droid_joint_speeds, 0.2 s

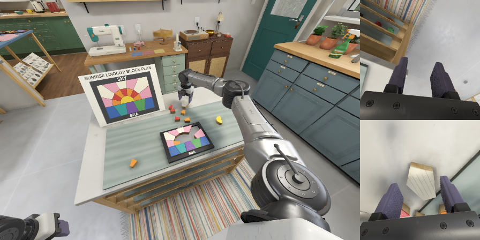R joints 82 68 -90 52 92 -82 -107, 511 -687 791, 0 0 -100, -100 -2 0, 66. L joints 83 34 -86 102 84 -91 47, 520 132 821, 0 1 -100, 35 94 1, 42. Torso joints 253. Base. Head -60 47. Camera 200 -69 1322, 34 -59 -74, -87 -50 0

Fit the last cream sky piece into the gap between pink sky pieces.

[-0.11, -0.04, 0.01, -0.07, 0.03, 0.10, -0.04, 0.30, 0.00, 0.00, 0.00, -0.01, 0.00, 0.00, 0.00, 0.55, 0.000, 0.000, 0.000, 0.00, 0.00, 0.00]
